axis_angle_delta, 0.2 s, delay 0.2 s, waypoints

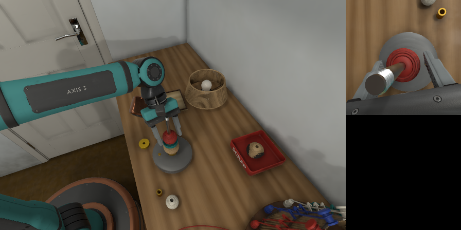R 509 161 930, 18 -43 -89, -92 -39 0, 63. Camera 518 -183 1441, 2 65 -76, 99 -12 -7

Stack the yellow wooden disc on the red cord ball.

position: 0.0 0.3 1.0; rotation: -0.28 -0.94 0.21 0.3
